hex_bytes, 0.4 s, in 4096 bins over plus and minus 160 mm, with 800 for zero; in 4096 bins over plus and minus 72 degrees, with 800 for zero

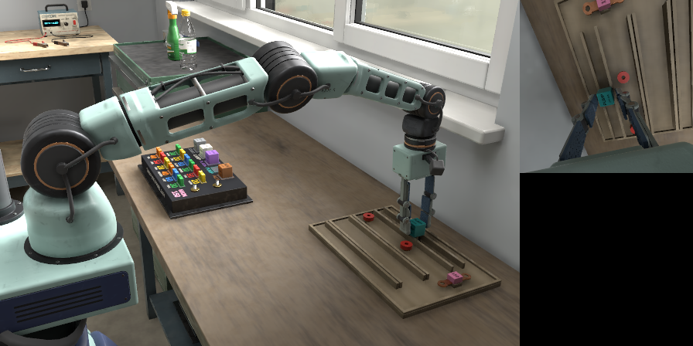R 348 589 1043, 8 100 1, -91 8 -41, 43. Base. Camera 645, 0 41 91, 100 0 0

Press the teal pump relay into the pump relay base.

801803805800800800FF0800800800
